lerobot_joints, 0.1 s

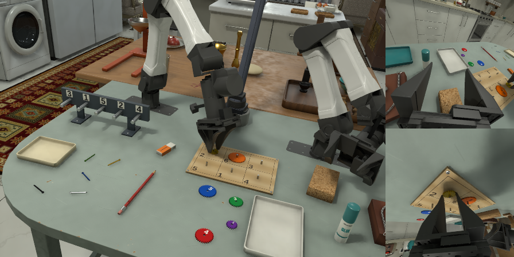R joints 62 8 120 25 91 1, 229 13 22, 22 38 -90, -87 49 -1, 28. L joints -61 -34 167 25 16 115, 280 339 129, 89 -37 -26, -37 -93 4, 75. Camera 993 263 544, -80 -33 -50, -42 90 7
{"right_j1.pos": 61.9, "right_j2.pos": 8.3, "right_j3.pos": 120.2, "right_j4.pos": 25.3, "right_j5.pos": 90.8, "right_j6.pos": 0.9, "right_grip.pos": 38, "left_j1.pos": -61.3, "left_j2.pos": -34.2, "left_j3.pos": 167.5, "left_j4.pos": 24.7, "left_j5.pos": 16.3, "left_j6.pos": 115.1, "left_grip.pos": 100}

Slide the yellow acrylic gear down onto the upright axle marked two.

{"right_j1.pos": 61.9, "right_j2.pos": 7.3, "right_j3.pos": 122.3, "right_j4.pos": 22.6, "right_j5.pos": 90.8, "right_j6.pos": 0.9, "right_grip.pos": 24, "left_j1.pos": -61.3, "left_j2.pos": -34.2, "left_j3.pos": 167.5, "left_j4.pos": 24.7, "left_j5.pos": 16.3, "left_j6.pos": 115.1, "left_grip.pos": 100}
